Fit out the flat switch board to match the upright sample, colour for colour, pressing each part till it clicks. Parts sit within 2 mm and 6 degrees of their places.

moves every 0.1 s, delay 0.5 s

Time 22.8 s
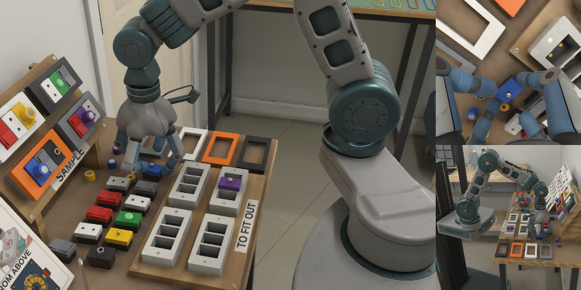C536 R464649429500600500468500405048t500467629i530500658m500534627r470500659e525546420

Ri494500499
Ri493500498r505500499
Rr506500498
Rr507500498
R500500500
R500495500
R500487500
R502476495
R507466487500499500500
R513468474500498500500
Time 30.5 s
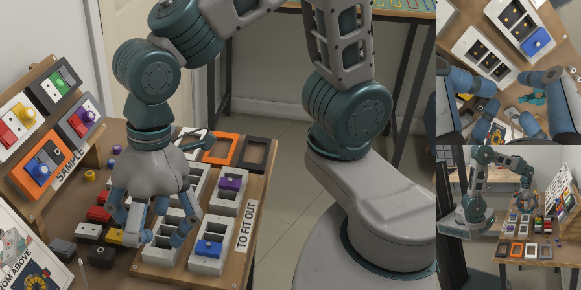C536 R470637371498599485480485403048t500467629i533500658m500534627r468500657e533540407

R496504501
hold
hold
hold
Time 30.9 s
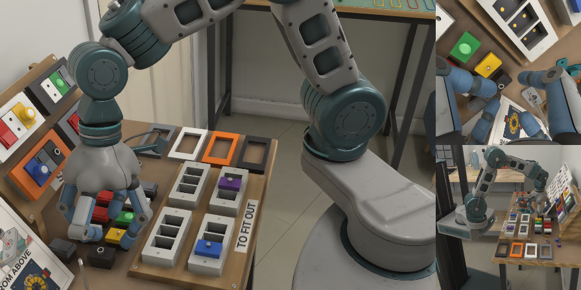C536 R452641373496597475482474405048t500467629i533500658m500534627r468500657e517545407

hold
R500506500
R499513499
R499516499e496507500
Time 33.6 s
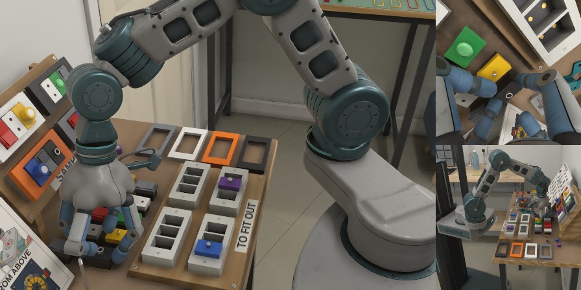C536 R450649374495597475482474405048t500467629i528500659m500534627r473500659e512549407

R516482500
R528485504
R539488509
R547492513500501500500
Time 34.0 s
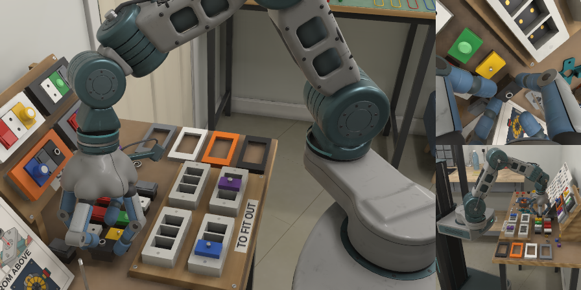C536 R452643373495597475482474405048t500467629i528500659m500534627r473500659e515547407

R549497514
R550500514500501499500
R549500515
R544500514
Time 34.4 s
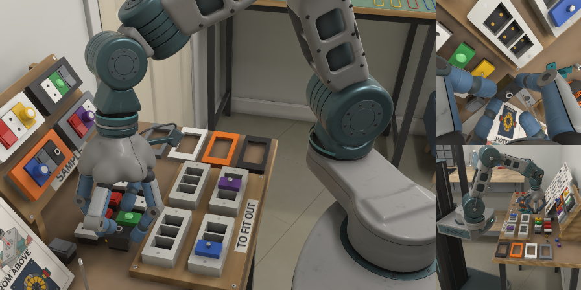C536 R461636374494597475481474405048t500467629i528500659m500534627r473500659e524543409

R536501511500500499500
R525502508
R516502505
hold
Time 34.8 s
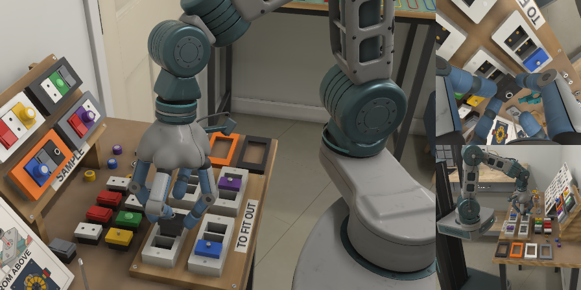C536 R482635380493597475479474406048t500467629i528500659m500534627r473500659e544539414

R502501500500500499500
R500500500
hold
hold
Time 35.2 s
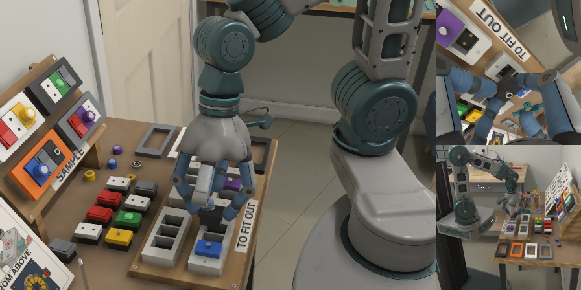C536 R495635384494597475479474406048t500467629i528500659m500534627r473500659e559537416

R499504500498500500500
R499509500497500500500
R500510501
R500510501
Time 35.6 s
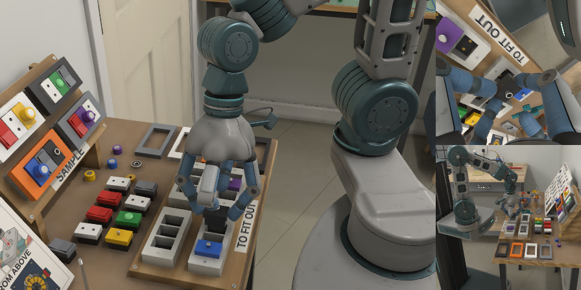C536 R496635384494597475479474406048t500467629i528500659m500534627r473500659e560537417

R500511500
R500511500500500501500
R500507500
hold
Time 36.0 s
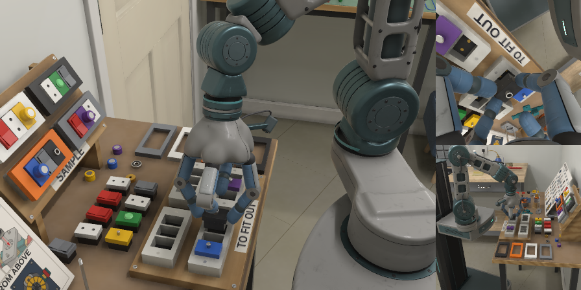C536 R496638384495596472479472406048t500467629i528500659m500534627r473500659e559537416

R500501500
hold
hold
Ri504500500r497500500
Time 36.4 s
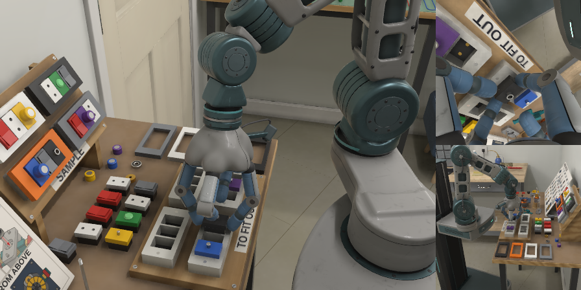C536 R496642385494596472479471406048t500467629i528500659m500534627r473500659e557538416

Ri503500500
hold
Ri501500500r497500500
Ri501500499
Ri503500499r497500499
Rr497500499
Ri502500499
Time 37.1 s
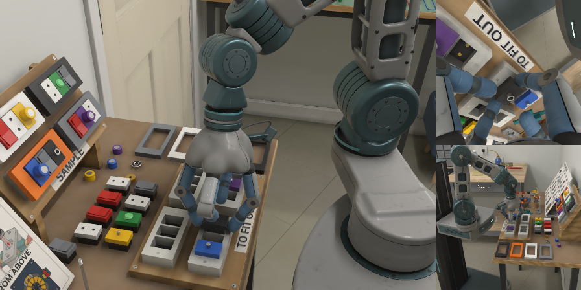C536 R496642385494596472479472406048t500467629i530500659m500534627r471500659e556538416

Ri500500499r500500499
hold
hold
R500489500
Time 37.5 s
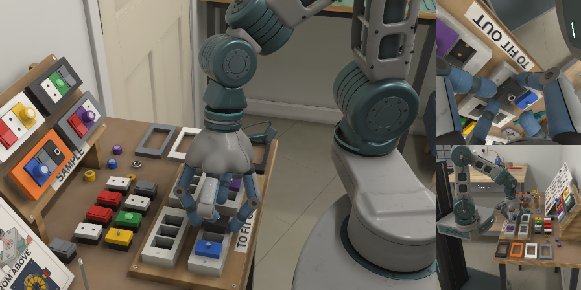C536 R496642385494596472479472406048t500467629i531500659m500534627r469500659e556538416

R501479500501500500500
R506482497506500498500
R511492495511500497500
R512498494514500497500
R513498494514500497500
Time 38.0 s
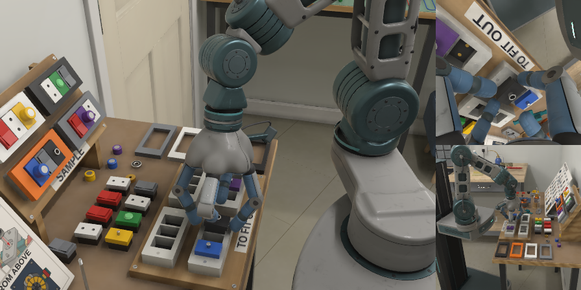C536 R496642385494596472479472406048t500467629i533500658m500534627r468500657e556538416

R512499495513500497500
R510502496511500497500
R506508498
R502514499
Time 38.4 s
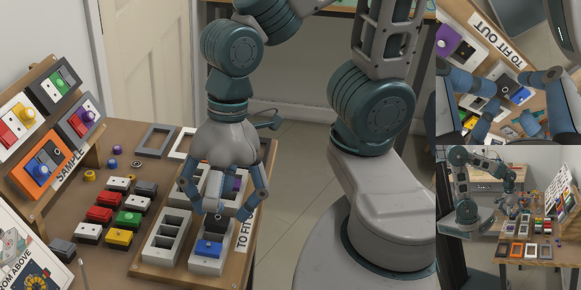C536 R499636384496598482478482404048t500467629i533500658m500534627r468500657e561537417

R500516500501500500500
R500515500
R501512500r500500502
R502509500r500500503
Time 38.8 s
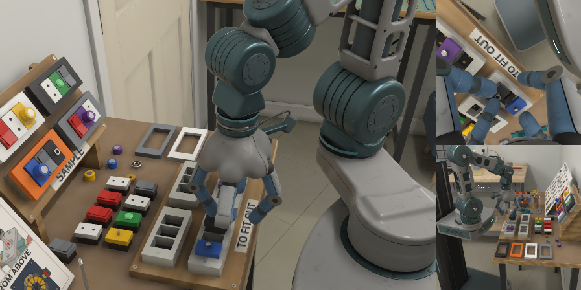C536 R504636382500600499478499403048t500467629i533500658m500534627r468500657e558537417

Rr503500502
Rr504500502
Rr504500502
R504504499
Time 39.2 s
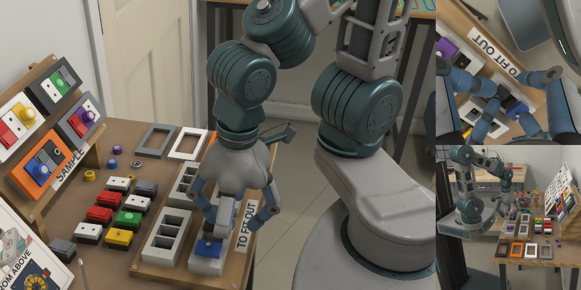C536 R503640382498600501477500403048t500467629i533500658m500534627r468500656e556537416

R504497499r502500502
R499493499r501500502
R490493497r501500501
R477494494500501500500r499500499
R464495491501503503500
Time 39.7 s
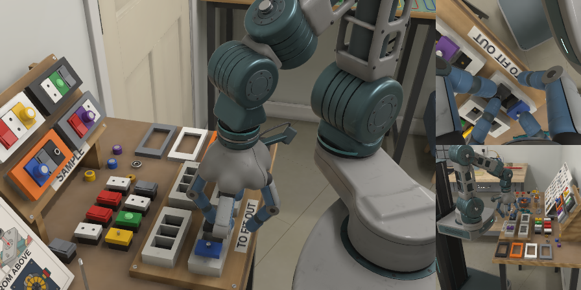C536 R503640382497600501477500403048t500467629i533500658m500534627r470500656e556537416

R455495488502505506500
R450495487503506508500r499500499
R449494486503507509500
R449494486503507510500
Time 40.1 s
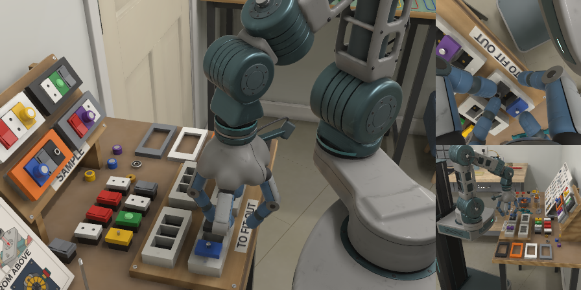C536 R502637382499600501478500403048t500467629i533500658m500534627r470500659e555538416

R449496486503507510500
R448498487504507510500
R449505491504507510500e469512475
R451515496503507510500
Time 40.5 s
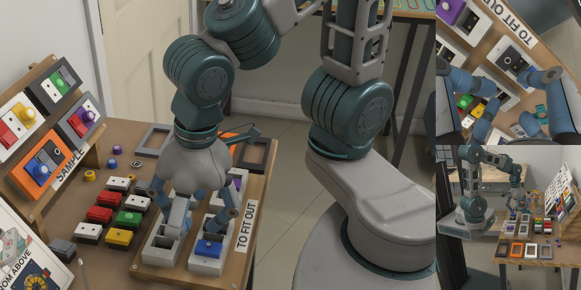C536 R484635377493600503472501404048t500467629i533500658m500534627r468500658e543538409

R459523502503506509500
R466526504502504508500
R475523505501502505500
R484516505501501503500
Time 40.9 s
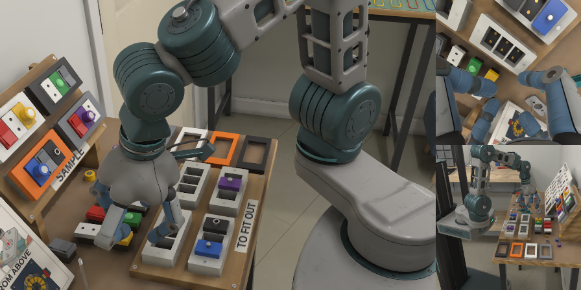C536 R463634372482598509462502408048t500467629i533500658m500534627r468500657e530540400

R491509503
R496504501
R499500500
hold
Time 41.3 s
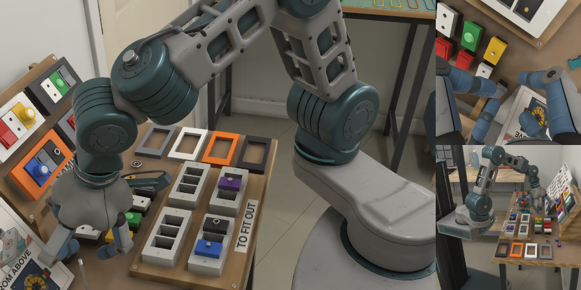C536 R445642372472595515454501411048t500467629i533500658m500534627r468500657e517546392

hold
hold
R499504500
R499507500
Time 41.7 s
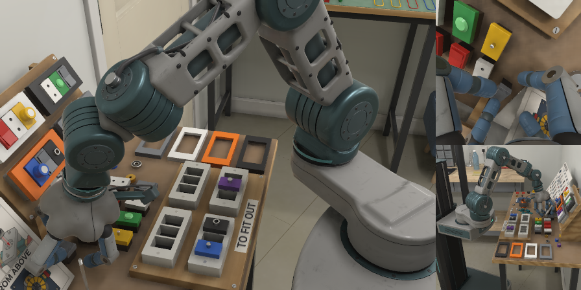C536 R440647373470594516453501412048t500467629i533500658m500534627r468500657e513548390

R499506500
R501503500499500499500
R507501498497500495500
R514499497494500489500
R521497496492500485500r503500500
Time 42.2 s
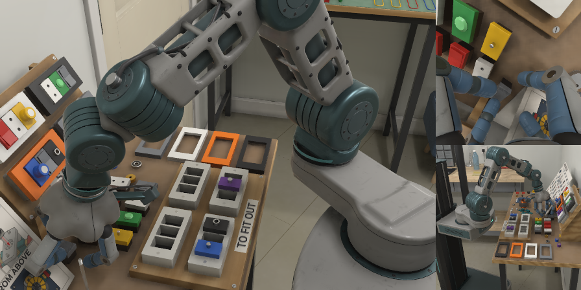C536 R440647373470594516453500412048t500467629i533500658m500534627r468500657e513548390

R524495496491500483500r505500500
R522496497492500483500r508500499
R516496498493500486500r507500499
R510494499495500491500r504500499
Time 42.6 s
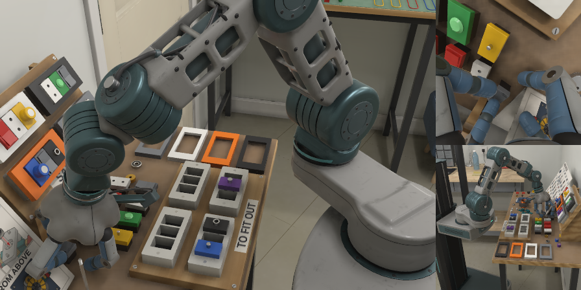C536 R440648372472595515453500412048t500467629i533500658m500534627r465500658e512548390

R504490500r499500500
R497491502499498499500r495500501
R493496504500495500500
R490499506500492500500
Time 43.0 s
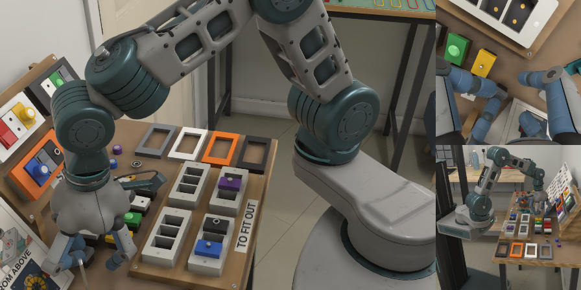C536 R450646370492600504453500412048t500467629i533500658m500534627r469500657e512547394

R488498507500491500500r498500500
R490498506500493500500
R492499505500495500500
hold
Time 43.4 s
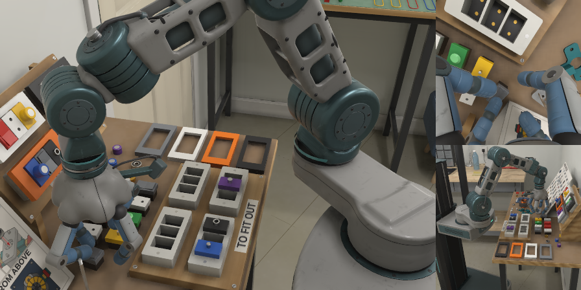C536 R452643370500600500454500411048t500467629i533500658m500534627r471500657e512547396

hold
hold
hold
hold
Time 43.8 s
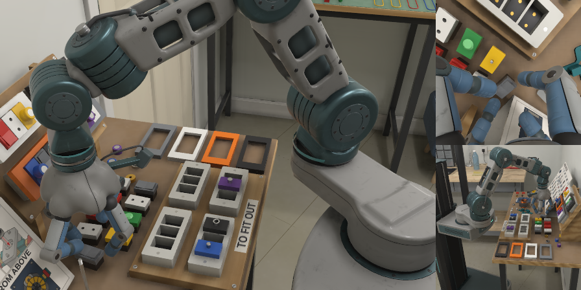C536 R447642373500600500464500407048t500467629i533500658m500534627r468500658e509548397

R497503500500501500500
R495507500500502500500
R496510499
R498511499500501500500
R500511500
R500510501
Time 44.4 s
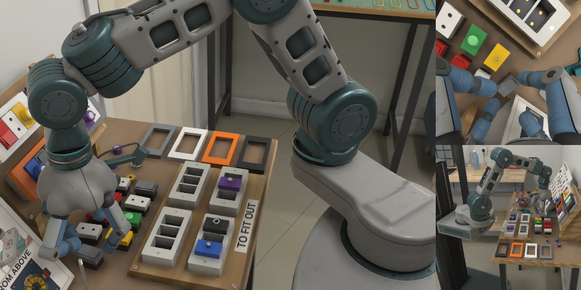C536 R447642373500600500466500406048t500467629i533500658m500534627r468500657e509548397

R500506500
hold
hold
hold
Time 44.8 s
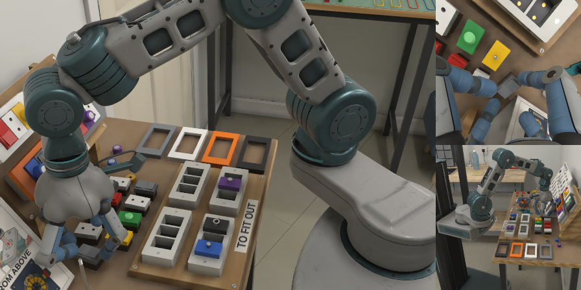C536 R445646373500600500464500407048t500467629i533500658m500534627r468500657e506550396

Ri497500501r503500501
hold
hold
Ri497500500r503500501
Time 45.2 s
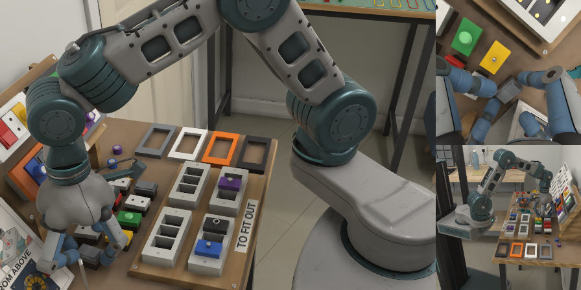C536 R445649373500600500464500407048t500467629i533500658m500534627r468500657e505551396

Ri496500500r503500500
Rr504500500
Ri496500500r505500499
Ri496500499
Ri495500499r506500498
Ri494500498r506500498
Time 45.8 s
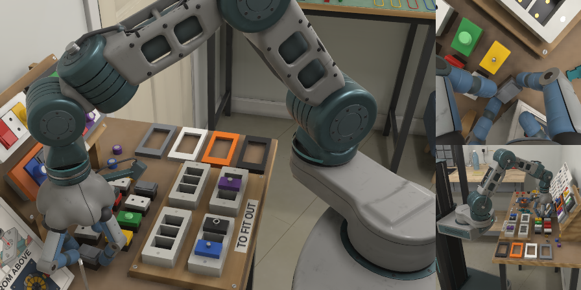C536 R445649373500600500464500407048t500467629i529500658m500534627r471500659e505551396

Ri493500498r507500498
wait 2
R502492500
R504484500
R507478499500499500500
R509478498
R511478498500498500500
R516480499500498500500
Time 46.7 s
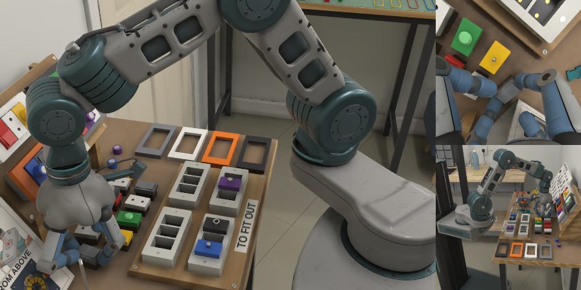C536 R445649373500600500464500407048t500467629i528500659m500534627r473500659e505551396

R529482501500497500500
R543486503500496500500
R552491505500496499500
R554497507500496499500
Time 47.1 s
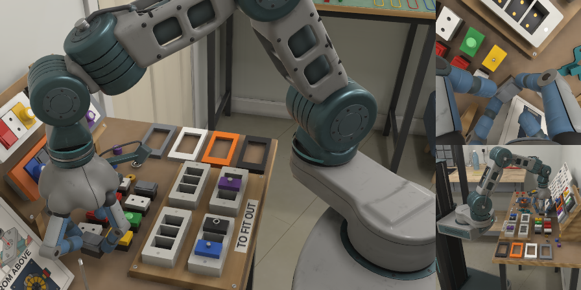C536 R448640373500600500465500406048t500467629i528500659m500534627r473500659e510548397

R554500507500496499500
R554500507500496499500
R549501506500496499500
R540503505500497499500
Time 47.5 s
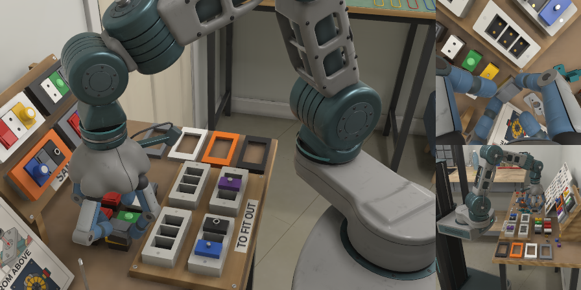C536 R462633373499600500470500405048t500467629i528500659m500534627r473500659e521542401

R527505504
R516507502
hold
R501502500
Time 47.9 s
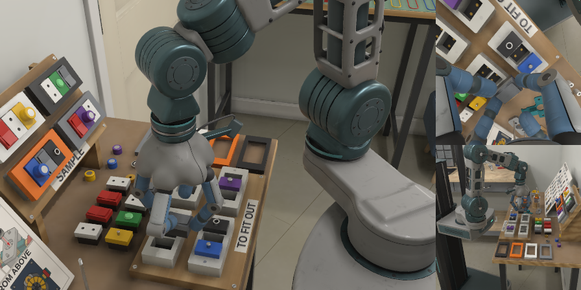C536 R484633376499600500475500403048t500467629i528500659m500534627r473500659e540538408

hold
hold
hold
R500504500501499499500
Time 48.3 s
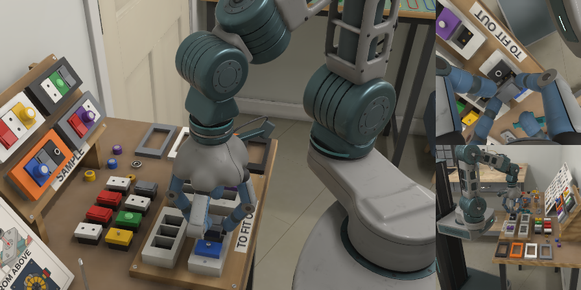C536 R495635378499600500477500403048t500467629i528500659m500534627r473500659e549537413

R500508500
R500510500
R501510500
R500511500
R500511499
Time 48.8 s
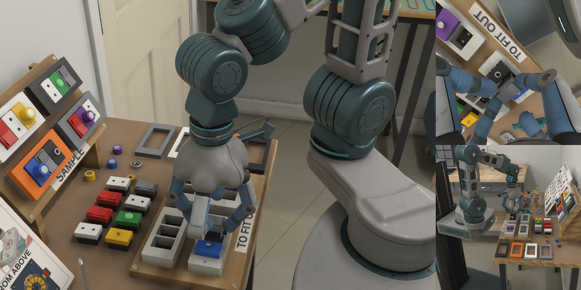C536 R495635378500600500477500403048t500467629i528500659m500534627r473500659e549537413

R500507500
hold
hold
hold
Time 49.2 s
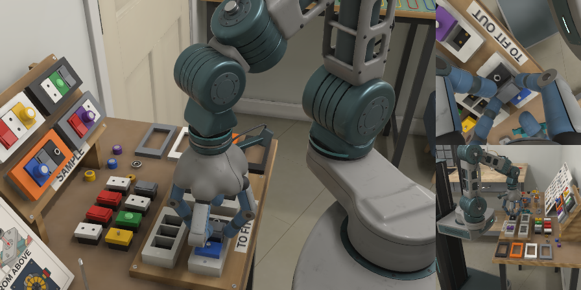C536 R495639378501600501478501402048t500467629i528500659m500534627r473500659e546537411

Ri504500500r497500500
Ri503500500
hold
Ri502500500r497500500
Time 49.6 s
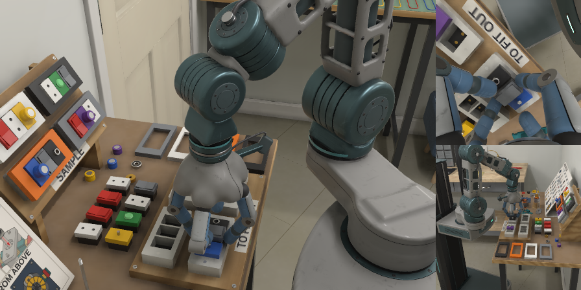C536 R495642377501600501478501402048t500467629i528500659m500534627r473500659e545538410

R500500500i501500499
Ri502500499r497500499
Ri502500499
Ri501500499
Rr500500499
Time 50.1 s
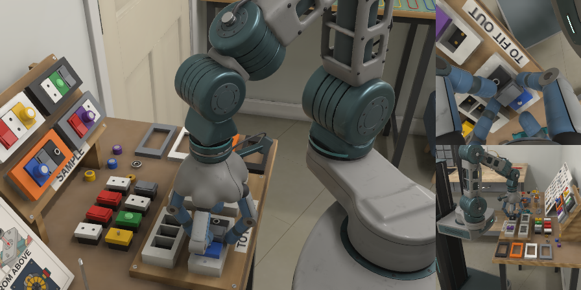C536 R495642378501600501478501402048t500467629i530500659m500534627r470500659e545538410

hold
hold
R500488500
R502478500
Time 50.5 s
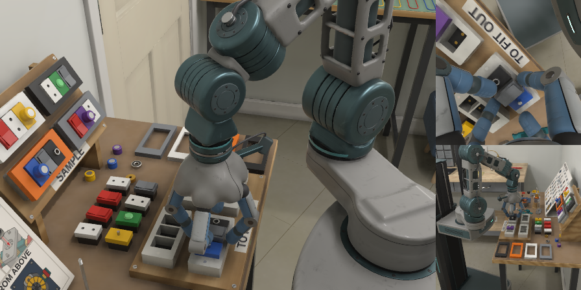C536 R495642378501600501478501402048t500467629i532500658m500534627r467500658e545538410

R512482498
R521493495e518500507
R520501495499500500500
R514504497
R505510499
R501515500
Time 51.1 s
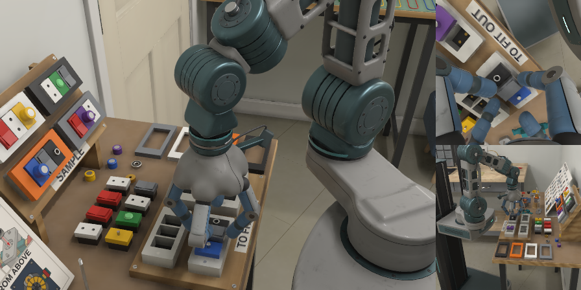C536 R495638378500600501478501402048t500467629i532500658m500534627r468500657e547537412

R500516501
R499515501r497500502
R500512501r494500503
R502510500r494500504
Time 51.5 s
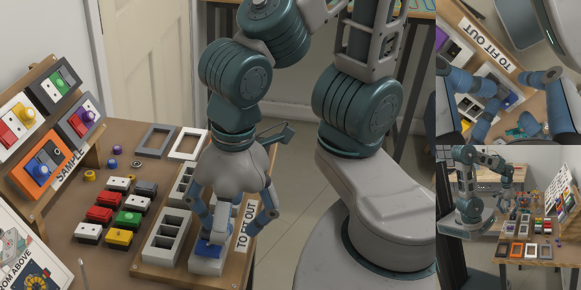C536 R502637376500600500478500402048t500467629i532500658m500534627r468500657e553537414

R502509500500500498500r493500504
Rr493500504
hold
R502505500r492500504
